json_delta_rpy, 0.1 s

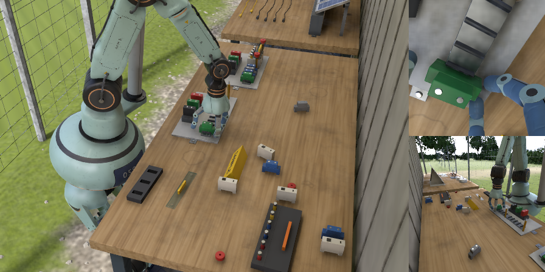R 247 223 27, -1 -2 -100, 96 26 -1, 59, tips 0 -77 147, 15 9 147, -15 9 147. Base. Camera 926 -810 935, -46 65 -60, 82 57 0

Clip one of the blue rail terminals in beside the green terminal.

{"arm": {"position": {"x": 1.1, "y": 0.2, "z": 2.5}, "grip": 0.41}}
